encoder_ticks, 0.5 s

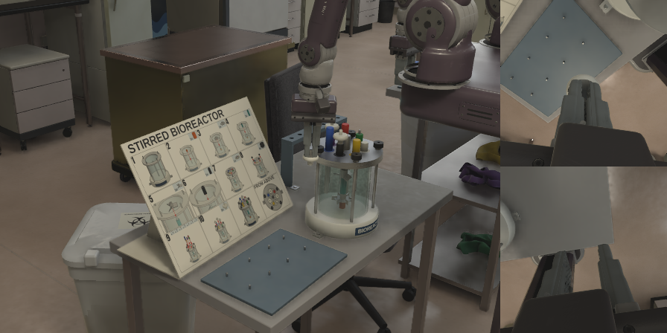R joints 16 22 31 113 0 15 -17, 356 -276 313, 0 0 -100, 1 -100 0, 30. L joints 2 -3 81 87 -2 14 -53, 322 199 257, 1 1 -100, -81 -59 -2, 6. Torso joints 931. Base. Camera -426 1274 782, 60 -69 -40, -76 -65 0
2236,2296,2399,3331,2050,2216,1855,30,2068,2013,2966,3040,2022,2212,1440,6,931,0,0,2048

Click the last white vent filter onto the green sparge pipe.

2236,2276,2446,3298,2051,2220,1853,30,1814,2011,2830,3102,2042,2293,1674,0,935,0,0,2048
